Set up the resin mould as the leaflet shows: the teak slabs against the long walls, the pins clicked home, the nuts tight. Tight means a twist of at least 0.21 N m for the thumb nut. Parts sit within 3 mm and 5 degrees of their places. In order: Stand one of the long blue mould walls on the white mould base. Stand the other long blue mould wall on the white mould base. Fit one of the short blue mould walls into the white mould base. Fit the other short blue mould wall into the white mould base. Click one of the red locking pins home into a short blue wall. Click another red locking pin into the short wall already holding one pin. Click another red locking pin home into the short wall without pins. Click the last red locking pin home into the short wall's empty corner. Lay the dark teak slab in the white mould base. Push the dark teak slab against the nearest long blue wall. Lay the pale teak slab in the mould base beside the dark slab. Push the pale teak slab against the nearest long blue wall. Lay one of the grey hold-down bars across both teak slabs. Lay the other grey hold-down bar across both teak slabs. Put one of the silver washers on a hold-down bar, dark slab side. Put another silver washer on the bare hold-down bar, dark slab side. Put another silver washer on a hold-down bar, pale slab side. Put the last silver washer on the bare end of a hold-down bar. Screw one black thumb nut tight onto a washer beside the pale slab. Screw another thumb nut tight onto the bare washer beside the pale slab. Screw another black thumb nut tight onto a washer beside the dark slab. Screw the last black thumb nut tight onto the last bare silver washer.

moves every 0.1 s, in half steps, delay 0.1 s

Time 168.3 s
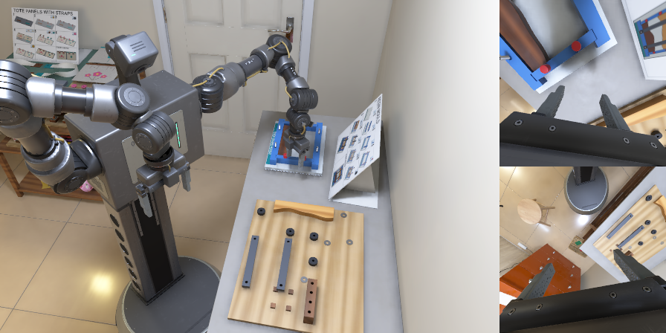C542 R448697438500600500569500572110e382610426 L544792575500600500546500411066e529698627

L526496364500560500500
L526498364499560502500
L527498369499558502500
L525496381498554499500e558508386
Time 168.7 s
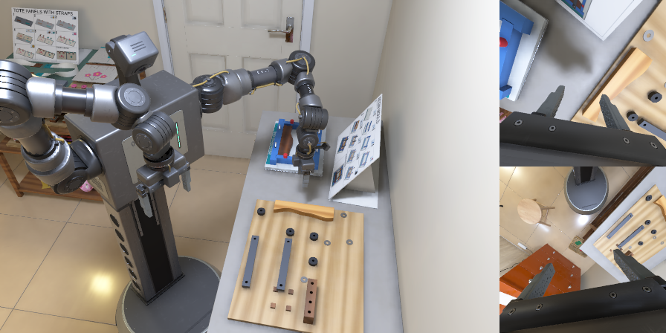C542 R448697437500600500569500572110e382610426 L550792547499600500505500400066e547702603

L518496404498542499500e541500408
L511498435498528499500e525492435
L505500470500514500500e513490464
L502498491e505488488
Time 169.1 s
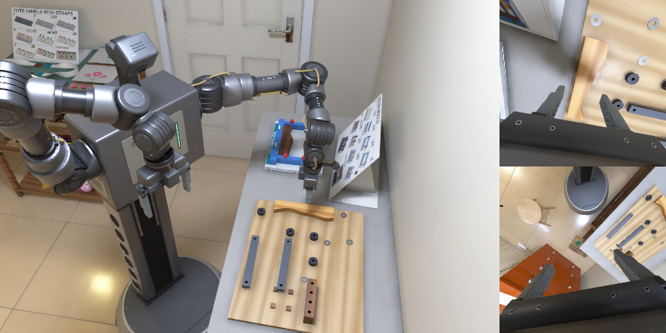C542 R448697437500600500569500572110e382610426 L553791532500600500482500402066e553701588

Le500496500
hold
L500500500
hold
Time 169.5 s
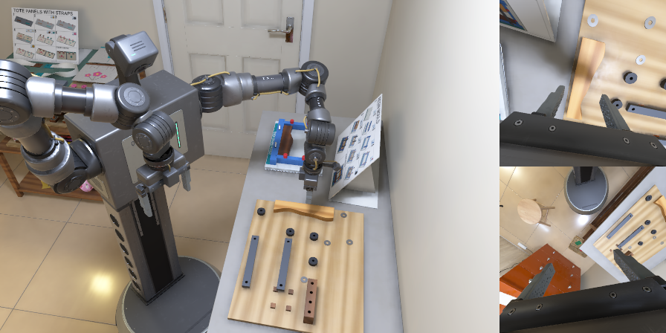C542 R448697437500600500569500572110e383610426 L553791532500600500482500402066e553700588

L500504500500500500494
L500520500
L502538501
L502554501
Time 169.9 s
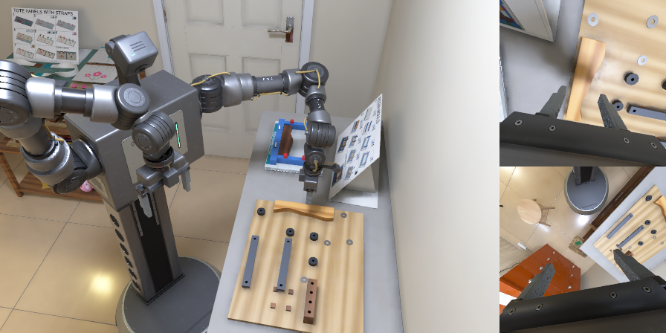C542 R448697437500600500569500572110e383610426 L553795532500600500482500402060e553702587

L502564501
L499564502
L499556502
L499542502
